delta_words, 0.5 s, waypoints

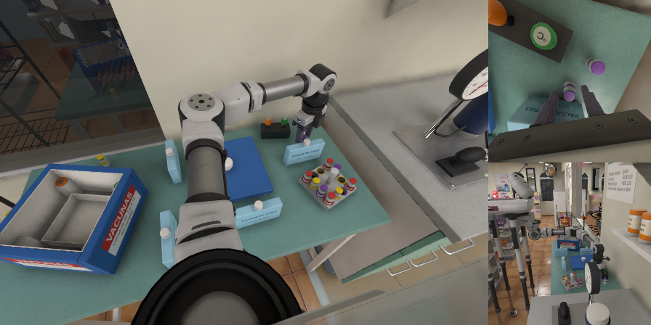R 214 547 548, 0 100 0, 76 0 65, 44. Base. Head -16 52. Camera 598, 0 79 62, 100 0 0

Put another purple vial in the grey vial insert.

R down 6 tipaway 0 close 31 B500500500
